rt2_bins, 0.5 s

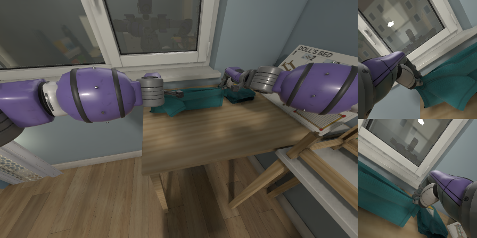R 680 -330 917, 52 0 -85, 85 -1 52, 0, tips 15 38 124, 22 49 125, 3 47 125, -12 47 122. L 681 -17 918, 53 0 -85, -85 0 -53, 0, tips 16 -35 125, 22 -49 125, 8 -50 126, -12 -47 122. Base. Head -12 42. Camera 201 -17 1185, 72 -15 -67, -20 -98 0

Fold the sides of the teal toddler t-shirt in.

0 114 128 115 127 121 128 255 128 128 128 128 128 128 128 128 128 128 128 128 114 128 115 128 121 128 255 128 128 128 128 128 128 128 128 128 128 128 128 128 128 128 128 128
